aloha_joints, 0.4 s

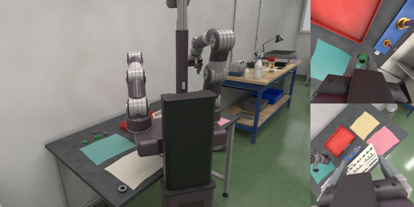R joints 0 -19 -12 134 1 44 -1, 350 -190 468, 54 0 -84, 0 -100 0, 94. L joints -6 34 18 107 -2 21 -28, 427 149 118, 1 1 -100, -59 -81 -1, 31. Torso joints 806. Base. Camera -941 287 761, 92 -17 -34, -20 -98 -4
[-0.113, 0.599, 0.307, 1.860, -0.028, 0.369, -0.493, 0.33, 0.008, -0.329, -0.208, 2.334, 0.010, 0.776, -0.010, 1.00, 0.806, 0.000, 0.000, 0.000]

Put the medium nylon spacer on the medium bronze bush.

[-0.301, 0.625, 0.261, 1.773, -0.008, 0.478, -0.355, 0.27, 0.009, -0.329, -0.208, 2.334, 0.012, 0.775, -0.013, 1.00, 0.806, 0.000, 0.000, 0.000]
